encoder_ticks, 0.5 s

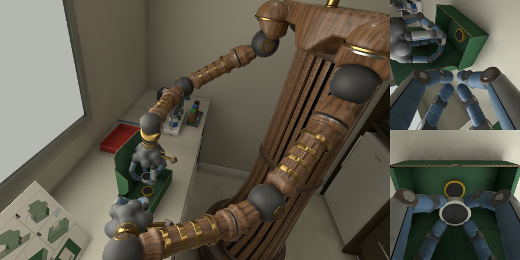R joints 24 54 -83 90 50 -96 53, 675 -16 116, 5 -4 -100, 99 15 4, 49, tips 0 -34 178, 34 0 177, 0 35 178, -35 0 178. L joints 26 41 -22 61 70 -108 -48, 756 195 195, -12 -81 -57, -61 52 -60, 16, tips 0 18 179, 17 0 179, 0 -17 178, -17 0 179. Torso joints 529. Base. Camera 776 677 846, -33 -76 -56, -94 32 12
2327,2658,1104,3073,2613,956,2647,49,0,-34,178,34,0,177,0,35,178,-35,0,178,2341,2509,1801,2747,2849,822,1500,16,0,18,179,17,0,179,0,-17,178,-17,0,179,529,0,0,2048

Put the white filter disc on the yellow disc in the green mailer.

2321,2620,1071,3004,2575,1029,2621,34,0,-26,174,23,0,173,-2,21,172,-22,0,172,2341,2509,1800,2747,2848,822,1499,16,0,18,179,17,0,178,0,-17,178,-18,0,179,530,0,0,2048
